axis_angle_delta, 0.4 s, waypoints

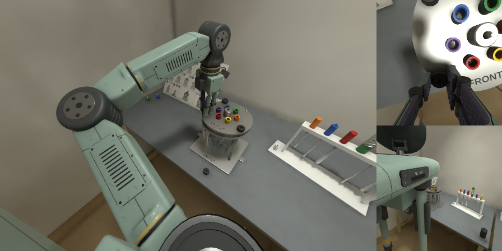R 670 130 1010, 0 0 -100, -59 -81 0, 25. Base. Head 22 45. Camera 231 30 1352, 66 26 -70, 37 -93 0

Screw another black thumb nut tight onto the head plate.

position: 0.1 -0.1 -0.2; rotation: 0.00 0.00 -1.00 48.5; gripper: 1.5
base: 0.0 0.0 0.0
